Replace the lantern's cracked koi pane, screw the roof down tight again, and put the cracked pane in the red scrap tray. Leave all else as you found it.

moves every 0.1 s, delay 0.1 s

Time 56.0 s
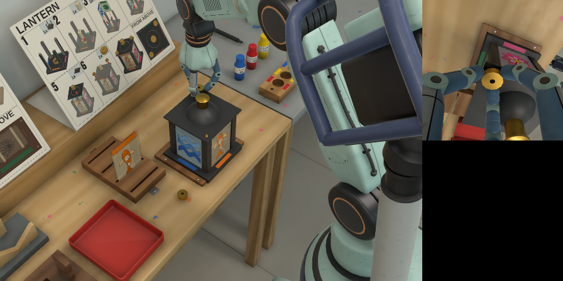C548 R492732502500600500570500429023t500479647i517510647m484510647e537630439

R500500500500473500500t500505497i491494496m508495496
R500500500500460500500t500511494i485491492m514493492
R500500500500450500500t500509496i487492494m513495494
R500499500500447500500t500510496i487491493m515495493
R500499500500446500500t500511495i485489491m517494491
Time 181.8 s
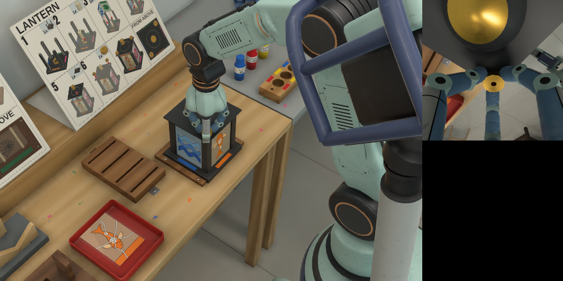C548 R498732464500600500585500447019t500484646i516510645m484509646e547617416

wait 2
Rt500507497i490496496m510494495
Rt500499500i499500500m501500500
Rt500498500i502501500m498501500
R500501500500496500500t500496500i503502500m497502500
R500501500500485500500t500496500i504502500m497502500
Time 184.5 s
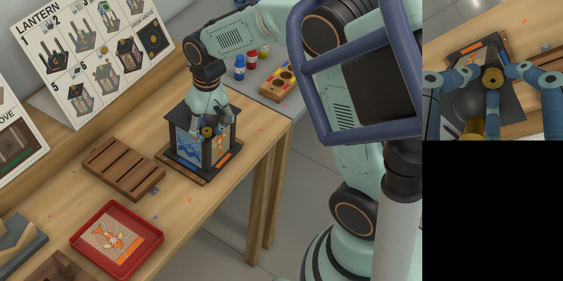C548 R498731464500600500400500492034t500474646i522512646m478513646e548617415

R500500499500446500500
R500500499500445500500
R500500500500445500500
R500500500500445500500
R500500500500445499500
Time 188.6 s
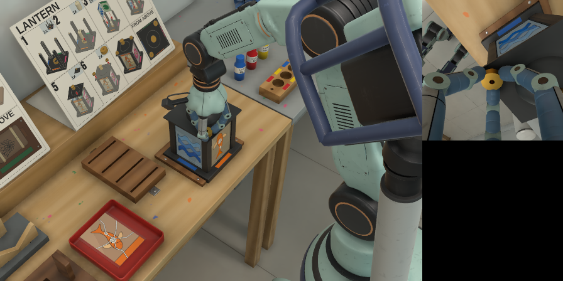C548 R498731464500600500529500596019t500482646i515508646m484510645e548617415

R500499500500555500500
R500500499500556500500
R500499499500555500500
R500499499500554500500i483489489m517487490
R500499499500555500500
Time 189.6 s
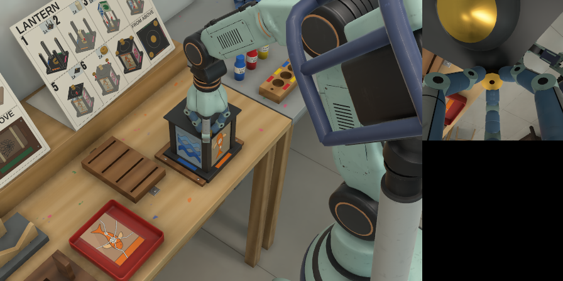C548 R498731464500600500583500444020t500482646i515509646m484509646e548617415

R499499500500501500500
hold
Rt500511495i487491493m513490493
Rt500504499i495497498m505497498
R499499500500499500500t500499500i501501500m499500500
Rt500497500i502501500m497501500
R499500500500497500500t500495500i503502500m496502500
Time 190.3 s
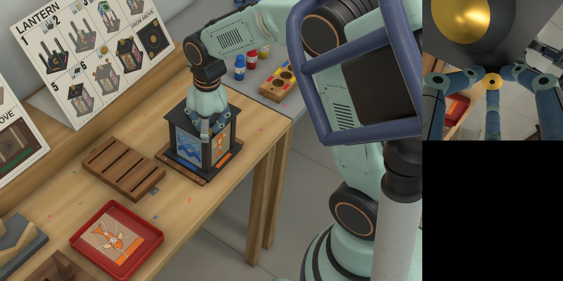C548 R498731464500600500582500442023t500480646i516510647m482510646e548617415

R500500500500486500500t500496500
R500500500500473500500t500498500
R500500500500460500500i503501500
R500500500500450500500t500499500
R500499500500446500500i503501500
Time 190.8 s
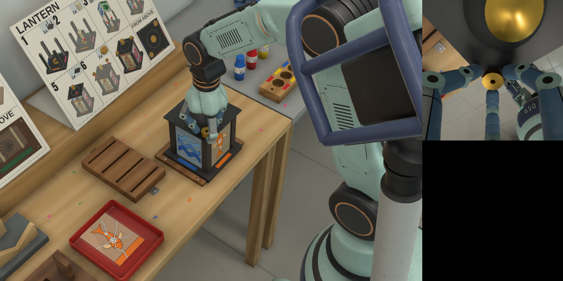C548 R498731464500600500599500488031t500476646i520512647m479512646e548617415

R500499500500446500500m499501500
R500499500500445500500t500499500
R500500500500445500500
R500500500500446500500
R500500500500446500500
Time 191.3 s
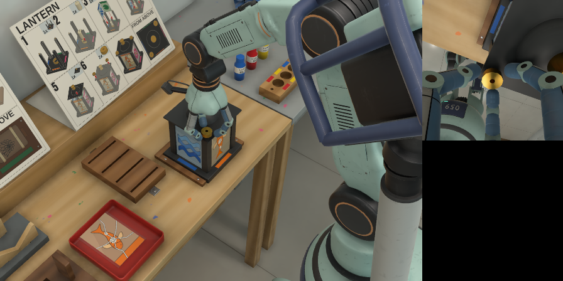C548 R498731464500600500552500586034t500475646i522513647m478513646e548617415

R500500500500446500500
R501500500500446500500
R500500500500446500500
R500500500500445500500
R500500500500445499500
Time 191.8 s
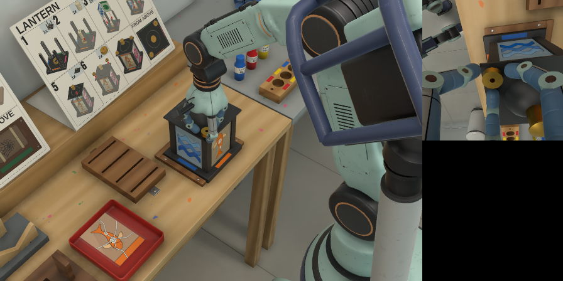C548 R498731464500600500462500593034t500475646i522513647m478513646e548617415

R500500500500445499500
R500500500500444500500
R500500500500446500500
R500500500500446500500
R500500500500446500500
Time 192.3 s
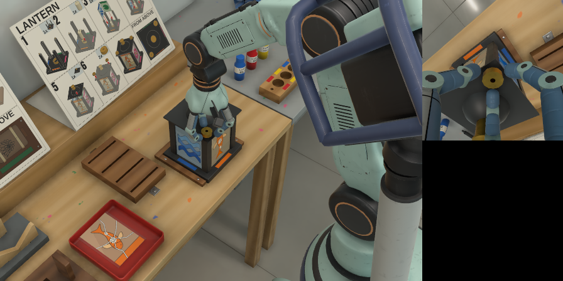C548 R498731464500600500401500514034t500475646i522513647m478513646e548617415

R500500500500444500500
R500500500500446499500
R500500500500446499500
R500501500500445500500
R500501500500446500500
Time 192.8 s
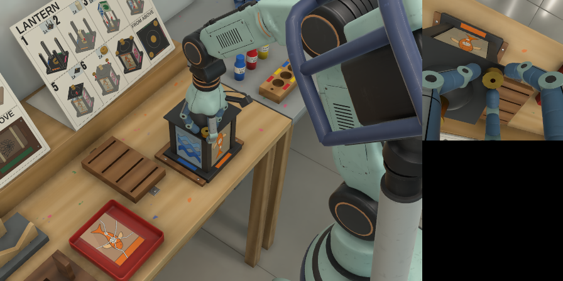C548 R498731464500600500447500415034t500475646i522513647m478513646e548617415

R500500500500445500500
R500500500500446500500
R500501500500448500500
R500501500500456500500
R500500500500466500500
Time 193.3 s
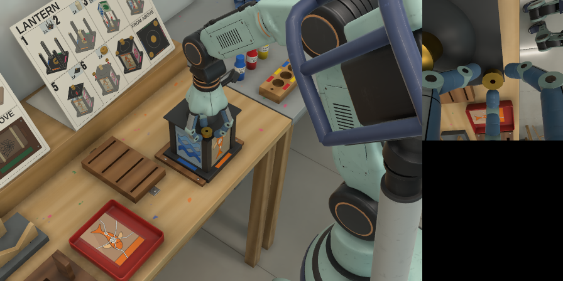C548 R498731464500600500542500409034t500475646i522513647m478513646e548617415

R500500500500481500500
R500500500500494500500
hold
hold
Rt500504500i496497500m504497500
hold
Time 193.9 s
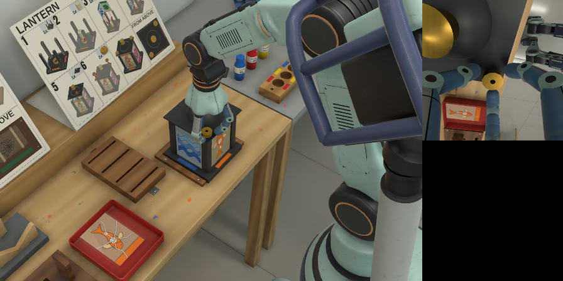C548 R498731464500600500557500418034t500475646i522513647m478513646e548617415

Rt500504500i495497500m504497500
R500500500500501500500t500504500i495498500m504498500
Rt500504500i495498500m504498500
R500500500500503500500t500502501i499500500m505498500
R500500500500514500500t500504498i492496496m507496496
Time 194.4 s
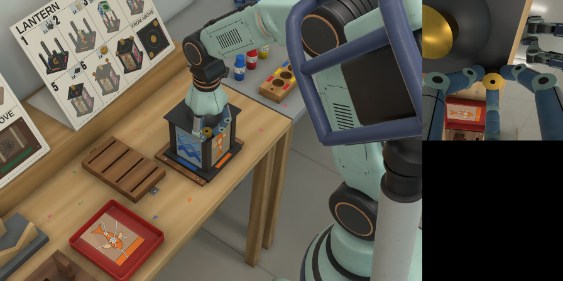C548 R498731464500600500556500417023t500480647i517509647m483510647e548617415

R500501500500526500500t500511494i484491491m514491491
R500501500500539500500
R500500500500550500500i485493492
R500499500500555500500i484494491m514491492
R499499500500554500500t500511495i482493490m516489491
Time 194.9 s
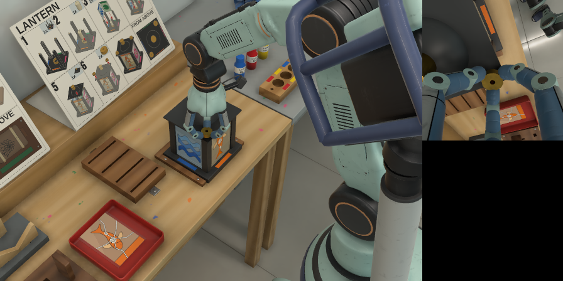C548 R498731464500600500490500401020t500482646i516507646m484510646e548617415

R499500500500554500500t500513494i480492489m517488490
R500499500501555500500t500514493i479492488m518488489
R500499501501555500500
R499500501500555500500
R499499501500555500500
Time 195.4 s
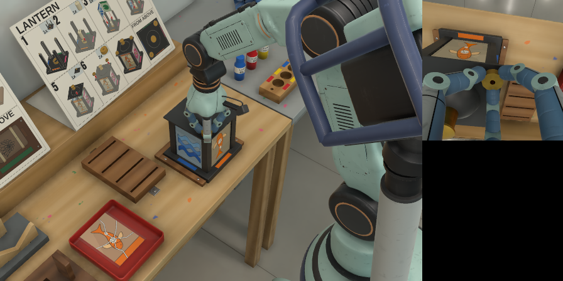C548 R498731464500600500409500458019t500482645i516507646m485509646e548617415

R500499501500555500500
R500499501500555501500
R500499501500554501500
R500499501500555500500
R500499501500555500500i478493489m518487489
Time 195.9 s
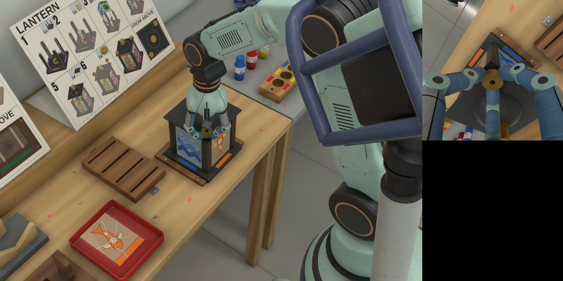C548 R498731464500600500418500558019t500482645i516507646m485509646e548617415

R500499501500554500500
R500499501500555500500
R500500501500555500500
R501500500500554500500
R501499500500554500500
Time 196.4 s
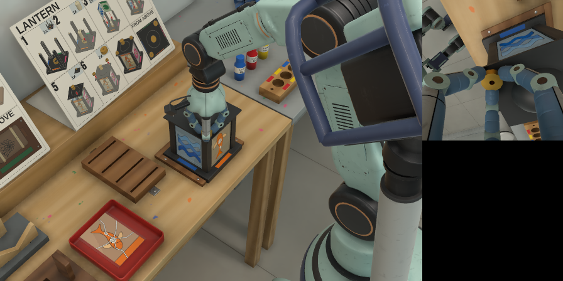C548 R498731464500600500520500598019t500482646i515508646m484509646e547617415

R501499500500554500500
R501500500501555500500
R501500500501554500500
R500499499500555500500
R500499499500555500500
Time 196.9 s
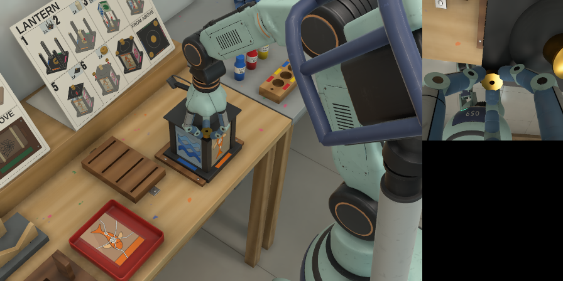C548 R498732464500600500591500543019t500482646i515508646m484509646e547617415

R500500499500555500500
R500500499500552500500
R500499499500545500500
R500499499500534500500
R500500499500519500500
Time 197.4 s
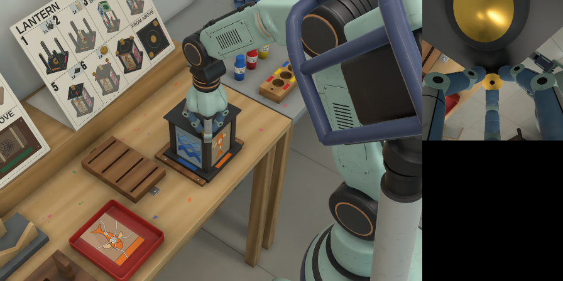C548 R498732464500600500588500452019t500482646i515508646m484509646e547617415

R499500499500507500500
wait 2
Rt500510495i484494492m515490492
Rt500504499i494498498m505497498
R499499500500499501500t500499500i501501500m499500500
R499499500500496501500t500497500i502502500m497501500
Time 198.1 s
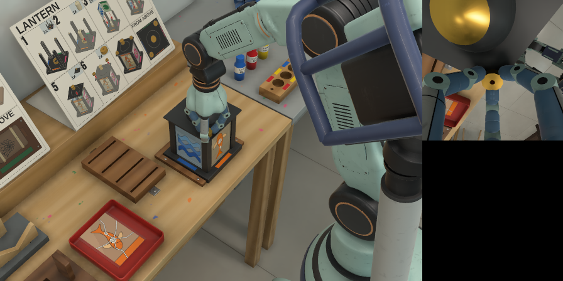C548 R498731464500600500581500442021t500481646i516508647m483509646e547617415

R500500499500485500500t500495500i504502500m496502500
R500500499500473500500
R500500500500459500500t500499500i503502500
R500499501500450500500t500499500i503502500m498501500
R500499500500447500500t500499500m499501500
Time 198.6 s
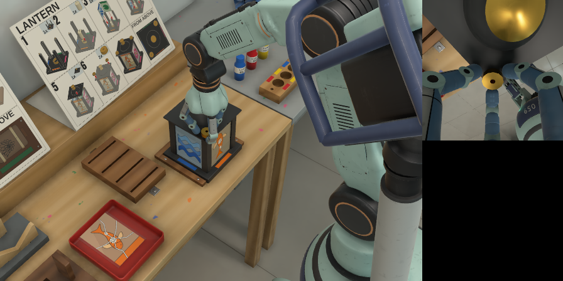C548 R498731464500600500599500488030t500477646i520511647m479511647e548617415

R500500500500446500500
R500500500500445500500t500499501
R500499500500446500500
R500499500500445500500t500499500
R500500500500446500500
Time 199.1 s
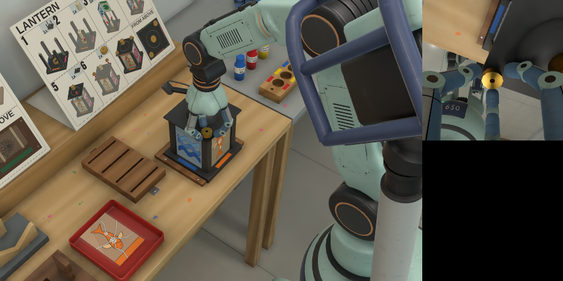C548 R498731464500600500560500580034t500475647i522512647m478512647e548617415

R500500500500446500500
R500500500500445500500
R500500500500445500500
R500500500500446500500
R500500500500446499500
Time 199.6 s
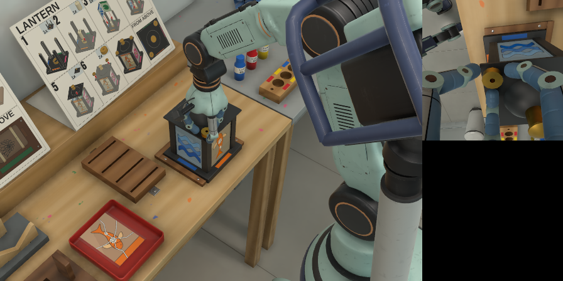C548 R498731464500600500462500592034t500475646i522512647m478512647e548617415

R500500500500445499500
R500500500500446500500
R500500500500446500500
R500500500500446500500
R500500500500446500500
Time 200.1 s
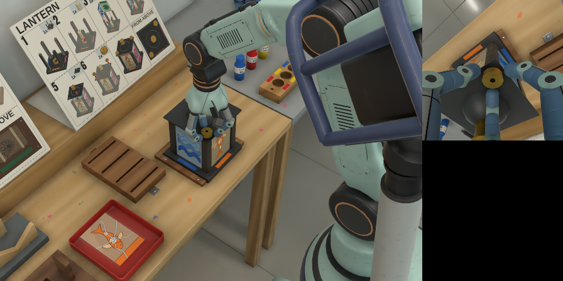C548 R498731464500600500400500503034t500475646i522512647m478512647e548617415

R500500500500446499500
R500500500500445499500
R500501500500445500500
R500501500500446500500
R500500500500445500500
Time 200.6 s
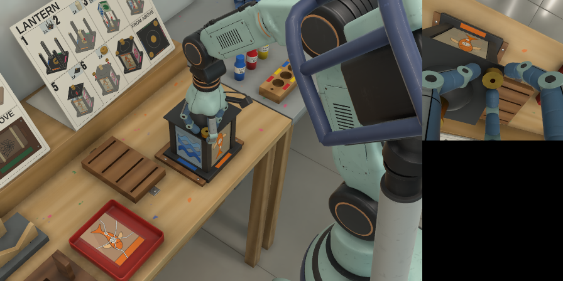C548 R498731464500600500439500421034t500475646i522512647m478512647e548617415

R500500500500445500500
R500501500500446500500
R500501500500448500500
R500501500500454500500
R500500500500464500500
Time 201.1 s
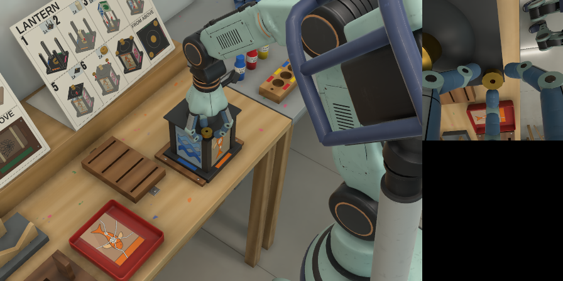C548 R498731464500600500535500406034t500475646i522512647m478512647e548617415

R500500500500481500500
R500500500500494500500
hold
hold
Rt500504500i495497500m505498500
hold
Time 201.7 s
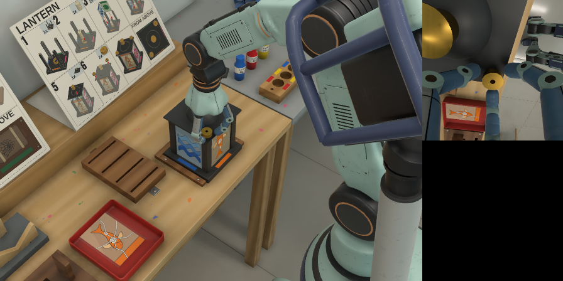C548 R498731464500600500557500418034t500475646i522512647m478512647e547617415

R500500500500501500500t500504500i495497500m505498500
Rt500504501i495497500m505497500
Rt500504501i494497500m500499500
R500500500500503500500t500505500i499500499
R500500500500514500500t500504498i494497497m506496497
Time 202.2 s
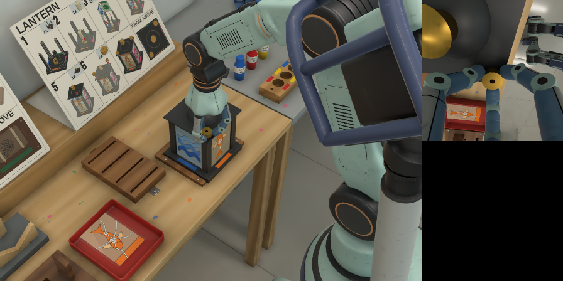C548 R498731464500600500556500417023t500481648i517509648m482510647e548617415

R499501500500526500500t500509495i486493493m515492493
R500501500500540500500t500513493i480489489m520488489
R500500500500550500500t500514493i479489488m519488489
R500500500500553500500t500515493i478488487m520487488
R500500500500555500500t500515492m521487487
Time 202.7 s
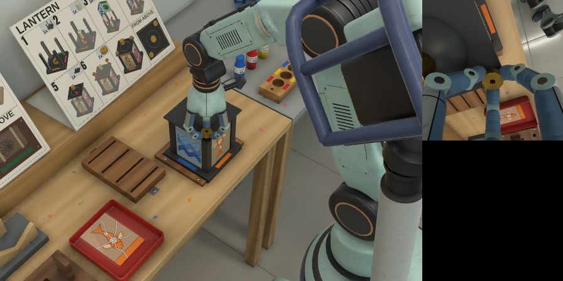C548 R498732464500600500491500400020t500482646i516508647m485510647e547617415

R500500500500555500500
R500500500500554500500i478489487m520488488
R500499500500555500500
R500499500500556500500
R500500500500555500500
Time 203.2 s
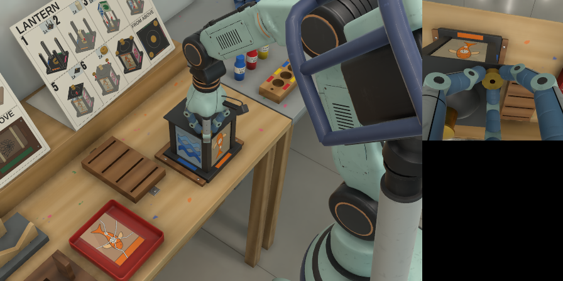C548 R498732464500600500409500459020t500482646i516508647m485510646e547617415

R500500500500554500500
R500500500500555500500
R500500500500555500500
R500499500500555500500
R500499500500555500500
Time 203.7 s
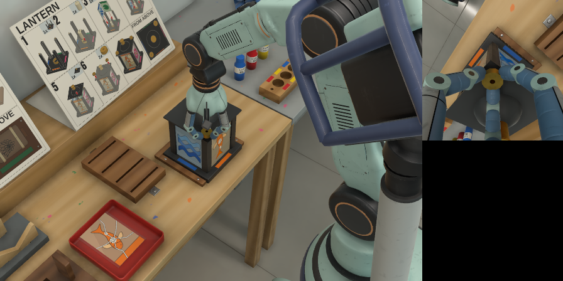C548 R498732464500600500418500557020t500482646i516508647m485510646e547617415

R500500500500555500500
R500500500500555500500
R500500500500555500500
R500500500500554500500
R500499500501555500500
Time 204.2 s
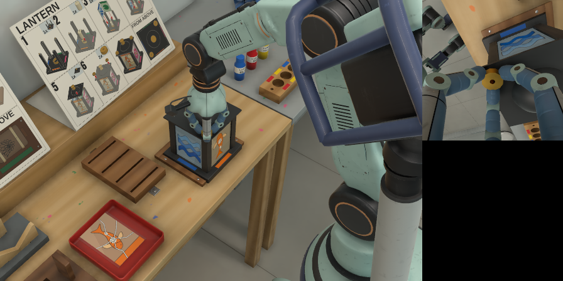C548 R498732464500600499519500598020t500482646i516508647m485510646e547617416

R499499500501555500500
R499500500500555501500
R500500500500555501500
R500499500500555500500
R499500500500555500500
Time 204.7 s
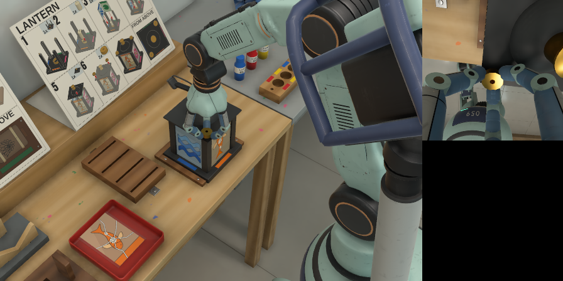C548 R498732464500600500595500532019t500482646i515509647m485510646e547617415

R499500500500554500500
R500499500500552500500
R500500501500546500500i478489487m520486488
R500500501500536500500
R499499500500519500500
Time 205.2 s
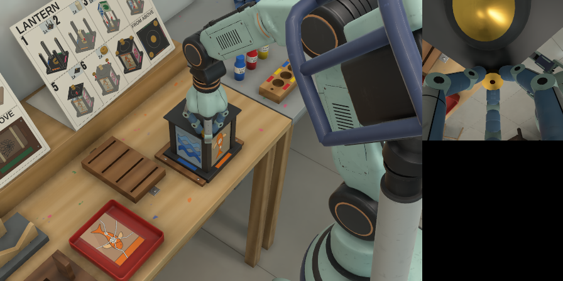C548 R498732464500600500587500451019t500482646i515509647m484510647e547617415

R499500500500506500500
hold
hold
Rt500508497i488494495m511493495
R500499500501499500500t500501500i499500500m501500500
Rt500498500i502501500m498501500
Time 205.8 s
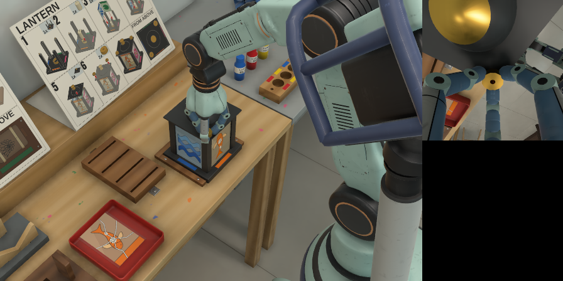C548 R498732464500600500581500442020t500482646i516509647m484510647e547617416

R500500500500497500500t500496499i503502499m497502499
R500500500500486500500t500494499i506503499m495503499
R500500500500473500500t500494500
R500500500500459500500t500497501
R500500500500450500500i501501500m499500500
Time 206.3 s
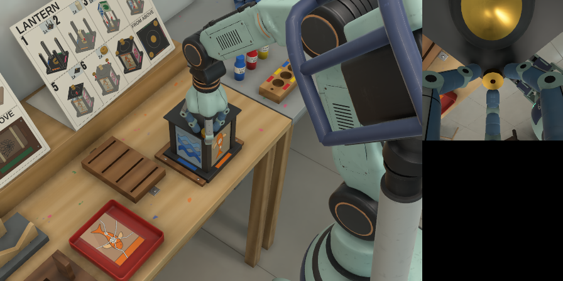C548 R498732464500600500595500469034t500475646i522513647m479513646e547617415

R500499500500446500500
R500499500500446500500
R500499500500446500500
R500500500500445499500
R500500500500444499500i500499500
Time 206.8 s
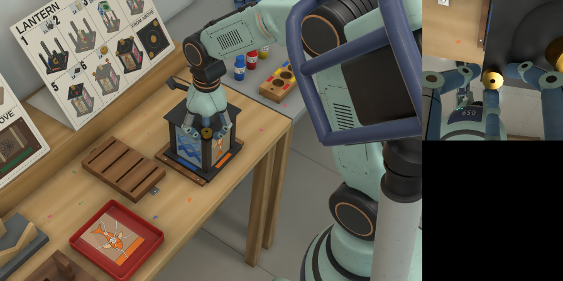C548 R498731464500600500576500565035t500475647i522513647m478513646e548617415

R500500500499445500500
R500500501499445500500
R500500501500445500500
R500500500500446500500
R500500499500445500500
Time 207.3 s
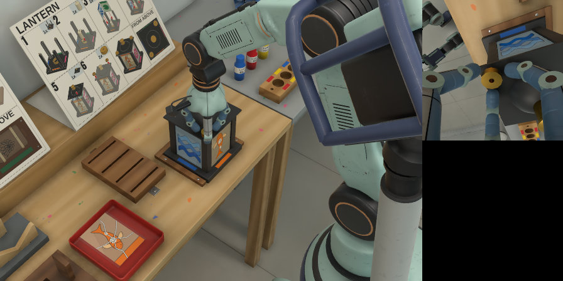C548 R498731464500600500481500598035t500475647i522512647m478513646e548617415

R500500500500446500500
R500500500500446500500
R500500500500446500500
R500500500500445500500
R500500500500445499500
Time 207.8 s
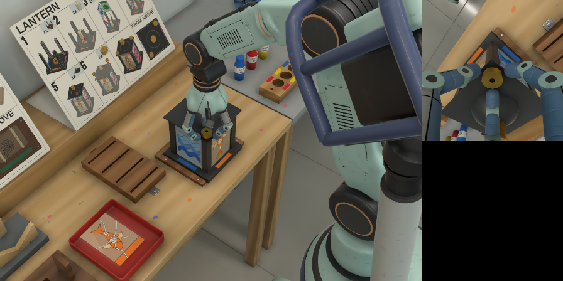C548 R498731464500600500406500533035t500475647i522512647m478513646e548617415

R500500500500446499500
R500500500500447500500
R500500500500445500500
R500500500500444500500
R500501500500445500500
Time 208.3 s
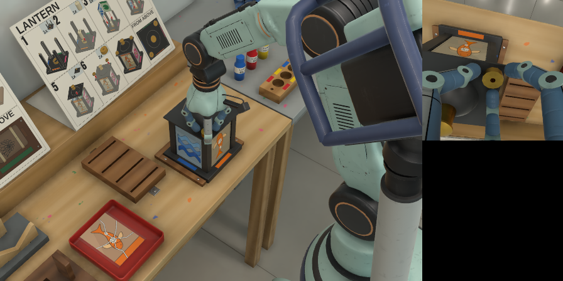C548 R498731464500600500424500435035t500475647i522512647m478513646e548617415

R500501500500446500500
R500501500500446500500
R500500500500445500500
R500500500500447500500
R500501500500455500500
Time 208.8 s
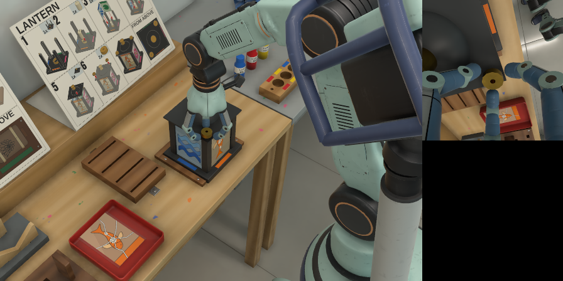C548 R498731464500600500517500401034t500475647i522512647m478513646e547617415

R500501500500464500500
R500500500500480500500
hold
hold
Rt500505500i495498500m504498500
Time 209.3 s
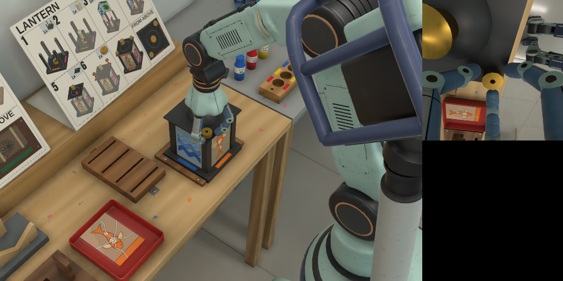C548 R498732464500600500557500418034t500475647i522512647m478513646e547617415

hold
Rt500505500i495498500m504498500
R500500500500501500500t500505500i495497500m504498500
Rt500503500i496497500m504498500
R500500500500503500500t500500499i500499500m504497500
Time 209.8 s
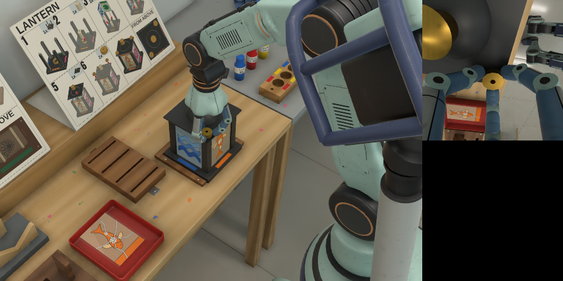C548 R498732464500600500556500417023t500481647i517510647m483510647e547617415

R500500500500514500500t500505498i495497497m504497498
R500500500500526500500t500512495i486492492m512493493
R500501500500540500500t500514494i482491490m515491491
R500500500500550500500i483492491
R500500500500554500500t500513494i482492491m514489491
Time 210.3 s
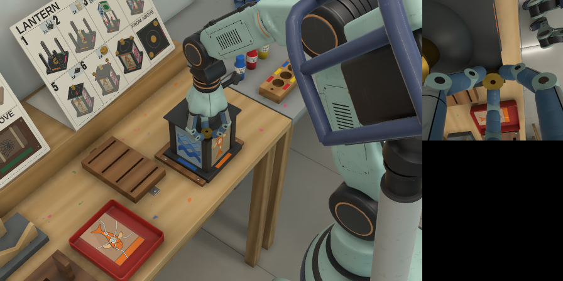C548 R498732464500600500511500401020t500483646i516508646m485510646e547617415

R499500500500556500500t500514493i480491489m516488490
R499500500500556500500t500516492i478490488m518487488
R499500500500555500500t500517492i477490487m519487488
R499499500500555500500
R499499500500555500500i477491487m519486488
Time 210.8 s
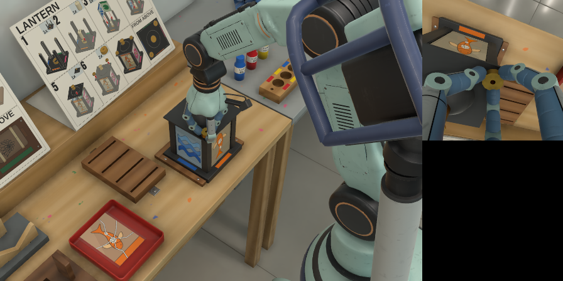C548 R498732464500600500420500441019t500483646i516508646m485510646e547617415

R499500500500555500500
R499500501500555500500
R499499501500550500500
R499500501500545500500
R499500501501542501500
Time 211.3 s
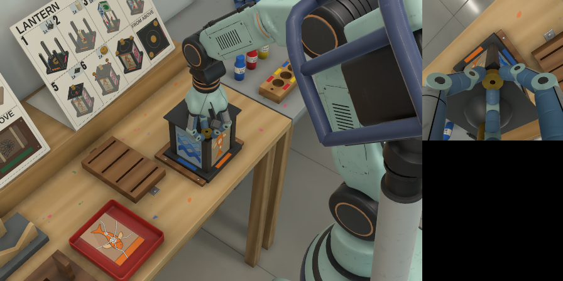C548 R498732464501600500407501536019t500483646i516508646m484509646e547617415

R500499501501540501500
R500499501500539500500
R500500501500536500500
R500500501500535500500i477492487m520486487
R500499501500532500500
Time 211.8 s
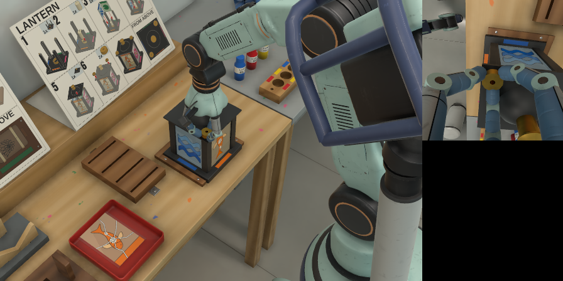C548 R498732464500600500461500592019t500483646i516508646m484510646e547617415

R500499501500530500500
R500500501501528500500
R500500501501527501500
R500499501500523501500i476494488m519485487
R500499501500514500500
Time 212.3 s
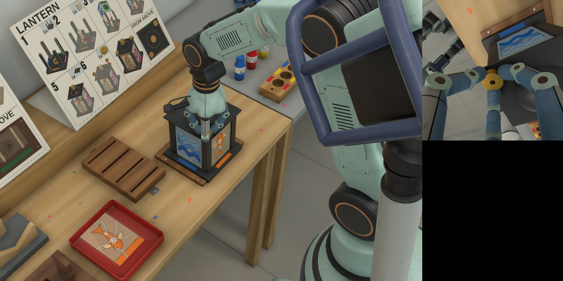C548 R498732464500600500508500600019t500483646i516506646m485511646e547617415

Ri475496488m518483487
hold
hold
R501500501500519500500
R501500501500535500500i475497487m518482486
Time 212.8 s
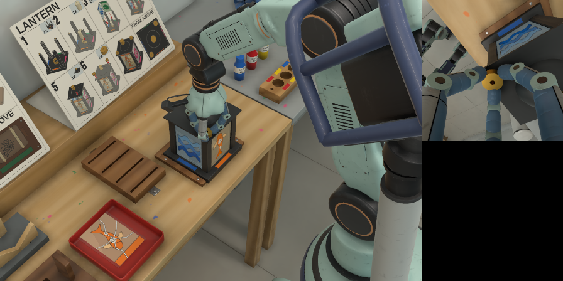C548 R498732464500600500520500598019t500483646i516506646m485511646e547617415

R500499500500526500500
R501499500500510500500i474498487m517480486
hold
Ri473499487m516479486
R500500500i478493488m515479487
